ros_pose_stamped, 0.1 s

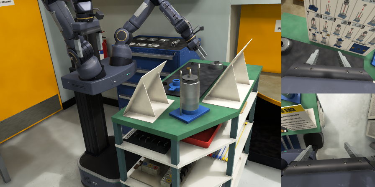R 343 -401 1217, 0 0 -100, 0 -100 0, 110. L 601 275 1030, 59 13 -80, 20 -98 -1, 62. Base. Camera 1067 -1106 1453, -52 75 -42, 84 54 -7
right_pose: {position: {x: 0.3431, y: -0.4011, z: 1.2172}, orientation: {x: -1.000, y: 0.001, z: 0.001, w: 0.001}}
right_gripper: {position: 0.1100}
left_pose: {position: {x: 0.6012, y: 0.2751, z: 1.0296}, orientation: {x: -0.943, y: -0.094, z: -0.317, w: 0.037}}
left_gripper: {position: 0.0621}
base: {forward: 0.0000, left: 0.0000, turn_left: 0.000}

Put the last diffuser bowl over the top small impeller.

right_pose: {position: {x: 0.3433, y: -0.4012, z: 1.2172}, orientation: {x: -1.000, y: 0.001, z: 0.000, w: 0.000}}
left_pose: {position: {x: 0.6008, y: 0.3331, z: 1.0196}, orientation: {x: -0.931, y: -0.130, z: -0.336, w: 0.052}}
base: {forward: 0.0001, left: -0.0001, turn_left: 0.000}
